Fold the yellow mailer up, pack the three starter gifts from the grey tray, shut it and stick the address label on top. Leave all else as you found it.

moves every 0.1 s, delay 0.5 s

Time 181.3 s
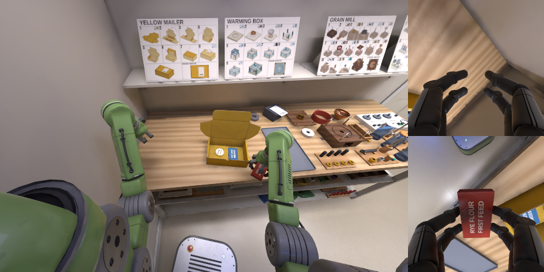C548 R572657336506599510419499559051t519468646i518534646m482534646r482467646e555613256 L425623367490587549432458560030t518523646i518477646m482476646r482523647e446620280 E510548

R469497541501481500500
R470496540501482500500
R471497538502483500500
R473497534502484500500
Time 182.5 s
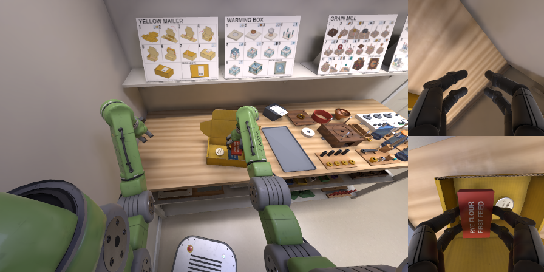C548 R546655371501599512401500510051t519468646i518534646m482534646r482467646e548606287 L425623367490587549432458560030t518523646i518477646m482476646r482523647e446619279 E510548

R501499499
R502499498
hold
hold
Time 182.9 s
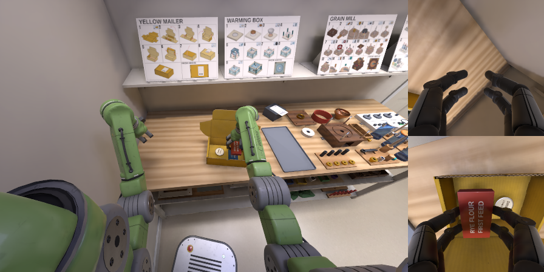C548 R546655372501599512400500509051t519468646i518534646m482534646r482467646e548606288 L425622367490587549432458560030t518523646i518477646m482476646r482523647e446619280 E510548

R500499499
hold
R500508501t500513498i500479494
R501523503
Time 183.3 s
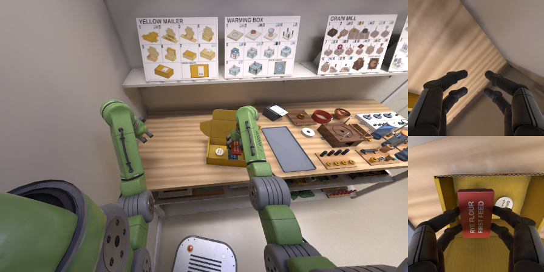C548 R546656371501599512400500509051t519468646i518534646m482534646r482467646e548606287 L425622367490587549432458560030t518523646i518477646m482476646r482523647e446619280 E510548

R502532505
R502533506
R501527504
R500520501
R500511499
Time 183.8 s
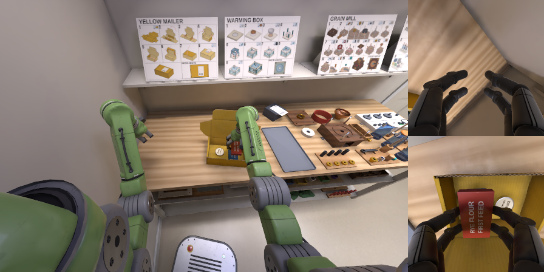C548 R546657372501599512400500509051t519467646i518534646m482533646r482467646e548607288 L425622367490587549432458560030t518523646i518477646m482476646r482523647e446619280 E510548

R501504498
R501500498
hold
hold
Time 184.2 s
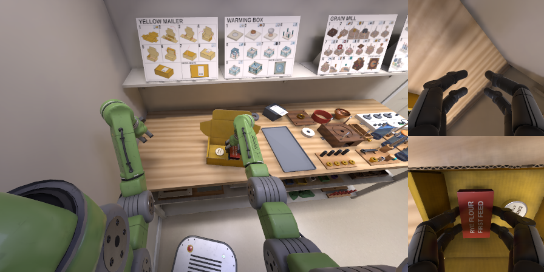C548 R547670374501599512400500509051t519467647i518534646m482533646r482467646e548611289 L425622367490587549432458560030t518523646i518477646m482476646r482523647e446619279 E510548

Rt500507499i500489498m500489498r500510498
Rt500501500i500499500m500499500r500501500
Rt500499500i500501500m500501500r500499500
Rt500499500i500502500m500502500r500499500
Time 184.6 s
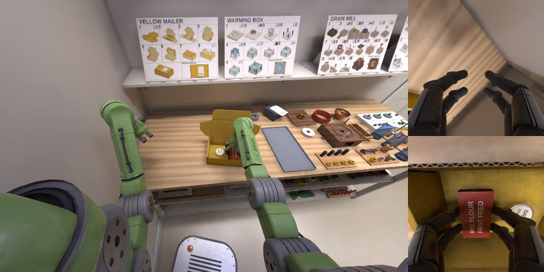C548 R547674374501599512400500509051t519467647i518534646m482533646r482467646e549612289 L425622367490587549432458560030t518523646i518477646m482476646r482523647e446619280 E510548

Rt500498500i500502500m500502500r500498500
Rt500497500i500502500m500502500r500498500
Rt500490499i500508500m500508500r500492500
Rt500486499i500510500m500510500r500490500
Rt500487499i500508500
Rt500491499
hold
Rt500498500
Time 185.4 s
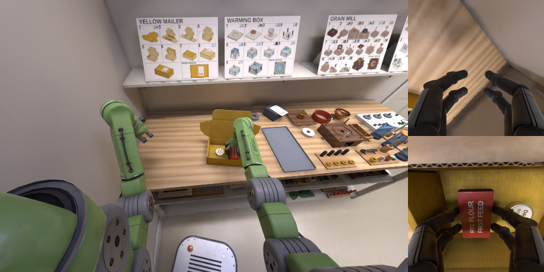C548 R547673374501599512400500509057t519464647i518537646m482536647r482464646e549613289 L425622367490587549432458560030t518523646i518477646m482476646r482523647e446619280 E510548

Rt500501500
hold
R500490497t500503500
R500473495t500503501
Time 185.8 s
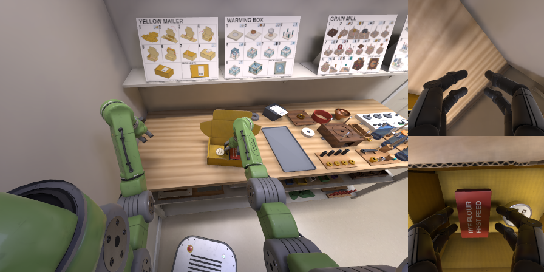C548 R547673374501599512400500509081t519449646i518546646m482546647r482454646e549612289 L425622367490587549432458560030t518523646i518477646m482476646r482523647e446619280 E510548

R500461493t500504501
R500457492
R500466493
R500483496
hold
